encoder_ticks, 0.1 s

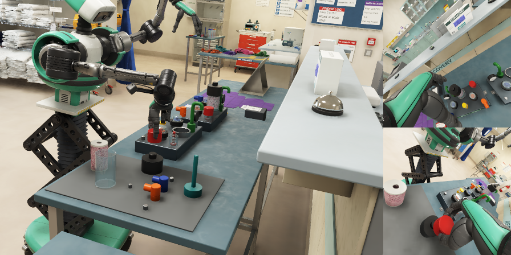R joints 108 59 -108 67 134 -97 -106, 483 -357 153, 0 -1 -100, -41 91 -1, 40, tips 15 19 124, 24 74 125, 6 74 125, -10 42 56, -22 41 51. L joints 118 60 -61 107 87 -108 44, 426 252 447, 0 1 -100, -100 0 0, 96, tips 15 12 123, 21 -106 124, 4 -106 125, -13 -107 122, -28 -104 102. Torso joints 273. Base. Camera 819 -1459 575, -18 93 -33, 97 21 8
3280,2717,815,2815,3572,949,838,40,15,19,124,24,74,125,6,74,125,-10,42,56,-22,41,51,3389,2735,1358,3261,3043,818,2548,96,15,12,123,21,-106,124,4,-106,125,-13,-107,122,-28,-104,102,273,0,0,2048

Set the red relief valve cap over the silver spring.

3280,2650,804,2818,3590,945,817,26,16,39,119,23,63,123,6,64,122,-10,43,56,-21,41,51,3388,2736,1358,3261,3043,819,2546,96,15,12,123,21,-106,124,4,-106,125,-13,-107,122,-28,-104,102,273,0,0,2048
